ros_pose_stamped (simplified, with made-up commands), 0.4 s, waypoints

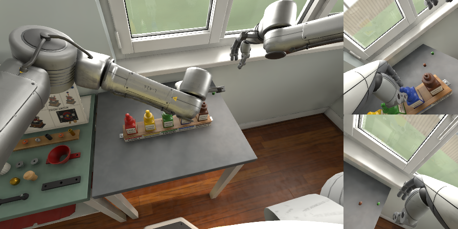R 658 -419 251, 0 0 -100, 99 -11 0, 41, tips 14 22 134, 26 79 135, 7 80 135, -11 43 71. L 571 -183 142, 0 0 -100, -100 0 0, 9, tips 16 -33 134, 17 -68 135, 7 -49 68, -11 -46 62. Base. Head -13 51. Camera 130 -20 656, 61 -14 -78, -23 -97 0
right_pose: {position: {x: 0.6583, y: -0.4191, z: 0.2512}, orientation: {x: -0.746, y: -0.666, z: -0.001, w: 0.000}}
right_gripper: {position: 0.0412}
right_thumb: {thumb_x: 0.0139, thumb_y: 0.0221, thumb_z: 0.1336}
right_index: {index_x: 0.0256, index_y: 0.0792, index_z: 0.1352}
right_middle: {middle_x: 0.0070, middle_y: 0.0797, middle_z: 0.1348}
right_ring: {ring_x: -0.0106, ring_y: 0.0431, ring_z: 0.0714}
left_pose: {position: {x: 0.5715, y: -0.1827, z: 0.1418}, orientation: {x: -0.707, y: 0.707, z: 0.000, w: 0.000}}
left_gripper: {position: 0.0091}
left_thumb: {thumb_x: 0.0157, thumb_y: -0.0332, thumb_z: 0.1343}
left_index: {index_x: 0.0166, index_y: -0.0683, index_z: 0.1352}
left_middle: {middle_x: 0.0074, middle_y: -0.0487, middle_z: 0.0683}
left_ring: {ring_x: -0.0108, ring_y: -0.0462, ring_z: 0.0615}
base: {forward: 0.0000, left: 0.0000, turn_left: 0.000}
head: {pan: -0.229, tilt: 0.890}

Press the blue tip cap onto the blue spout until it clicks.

right_pose: {position: {x: 0.6576, y: -0.4193, z: 0.2519}, orientation: {x: -0.748, y: -0.664, z: 0.000, w: 0.000}}
right_gripper: {position: 0.0413}
right_thumb: {thumb_x: 0.0139, thumb_y: 0.0216, thumb_z: 0.1338}
right_index: {index_x: 0.0260, index_y: 0.0789, index_z: 0.1352}
right_middle: {middle_x: 0.0069, middle_y: 0.0793, middle_z: 0.1348}
right_ring: {ring_x: -0.0106, ring_y: 0.0434, ring_z: 0.0706}
left_pose: {position: {x: 0.5723, y: -0.1822, z: 0.1597}, orientation: {x: -0.708, y: 0.706, z: 0.001, w: -0.001}}
left_gripper: {position: 0.0025}
left_thumb: {thumb_x: 0.0167, thumb_y: -0.0380, thumb_z: 0.1342}
left_index: {index_x: 0.0169, index_y: -0.0646, index_z: 0.1352}
left_middle: {middle_x: 0.0064, middle_y: -0.0474, middle_z: 0.0803}
left_ring: {ring_x: -0.0108, ring_y: -0.0437, ring_z: 0.0717}
base: {forward: 0.0000, left: -0.0001, turn_left: 0.000}
